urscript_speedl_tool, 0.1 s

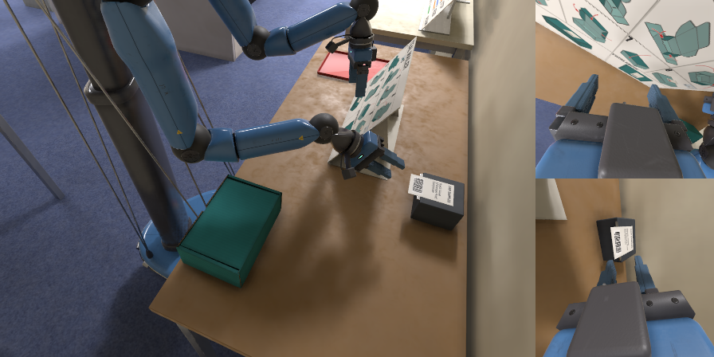R 327 608 564, 87 47 -15, 47 -88 -8, 36. L 277 555 868, 10 99 -14, 0 -14 -99, 90. Base. Camera 1547, 0 75 66, 100 0 0

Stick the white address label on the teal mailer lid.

speedl(in_tool([0.003, -0.081, 0.138, -0.68, -0.02, 0.14]), a=5) # right
rq_move(159) # right
speedl(in_tool([0.000, 0.000, 0.000, 0.00, 0.00, 0.00]), a=5) # left
rq_move(10) # left
set_base([0.000, 0.000, 0.00])
